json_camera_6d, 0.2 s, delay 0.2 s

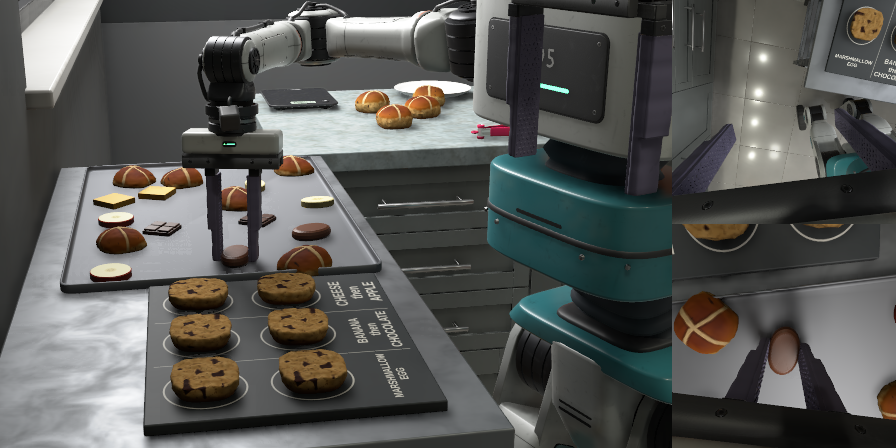R -137 37 1359, 0 97 24, -100 -2 8, 37. L 195 -53 801, 0 95 30, -48 -26 84, 128. Base. Camera 465, 0 -95 -30
{"right": {"position": [-0.137, 0.037, 1.359], "rotation": [-0.082, 0.236, -0.968, -0.997, -0.018, 0.080], "gripper": 0.037}, "left": {"position": [0.195, -0.053, 0.801], "rotation": [-0.876, 0.150, -0.459, -0.483, -0.263, 0.835], "gripper": 0.128}, "base": [0.000, 0.000, 0.000]}

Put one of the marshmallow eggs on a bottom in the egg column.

{"right": {"position": [-0.137, 0.023, 1.350], "rotation": [-0.083, 0.235, -0.968, -0.997, -0.019, 0.080], "gripper": 0.037}, "left": {"position": [0.195, -0.053, 0.801], "rotation": [-0.876, 0.149, -0.459, -0.483, -0.263, 0.835], "gripper": 0.128}, "base": [0.000, 0.000, 0.000]}
